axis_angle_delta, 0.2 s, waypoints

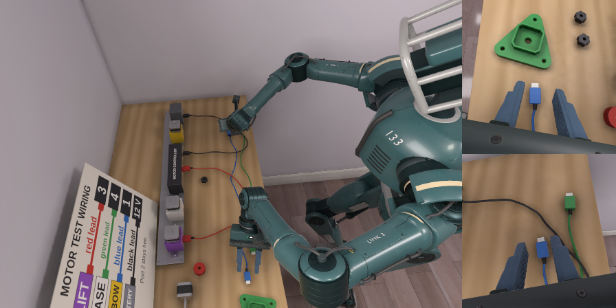R 566 -265 64, 25 -62 -74, -93 -36 -1, 31. L 450 294 62, 0 62 -79, 100 1 1, 38. Base. Camera 446 596 936, 9 -63 -77, -99 -11 -2

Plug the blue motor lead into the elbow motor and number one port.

right position: 0.0 0.0 0.0
left position: 0.0 0.0 0.0; rotation: -0.09 -0.04 -1.00 0.2
base: 0.0 0.0 0.0
